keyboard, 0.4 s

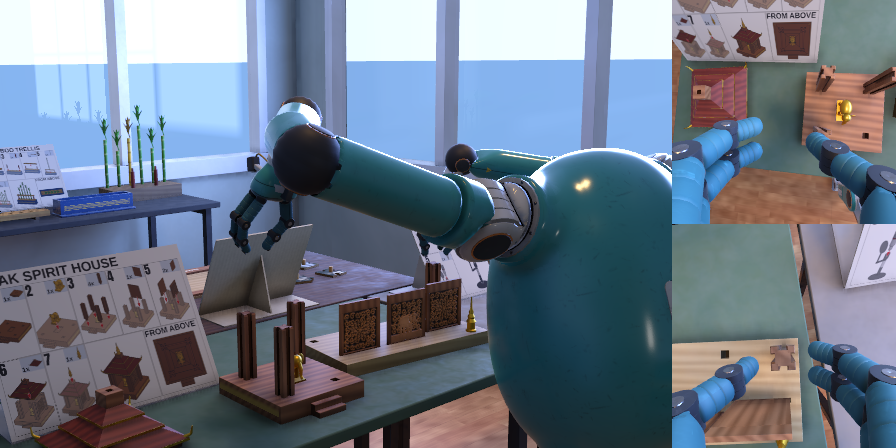R 231 441 2033, -20 93 31, 82 -1 57, 40, tips 0 -30 146, 12 28 147, -12 28 147. L -142 311 1497, -35 92 17, 73 15 66, 35, tips 0 27 146, 12 -26 147, -12 -26 147. Camera 638, 0 18 98, 100 1 0

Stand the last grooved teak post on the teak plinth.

R> a2 f25 w2 L> x1
